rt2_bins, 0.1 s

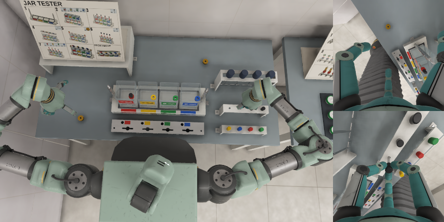R 400 -416 159, 0 1 -100, -100 0 0, 13, tips 0 -13 146, 13 7 147, -14 8 147. L 329 389 300, 0 0 -100, 100 0 0, 124, tips 0 106 132, 45 -26 147, -45 -26 147. Base. Camera 80 -44 1283, 24 0 -97, 3 -100 0

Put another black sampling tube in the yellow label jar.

0 129 130 147 128 128 128 255 128 130 127 126 127 127 130 128 127 128 128 128 128 128 128 32 128 128 128 128 128 128 128 128 128 128 128 128
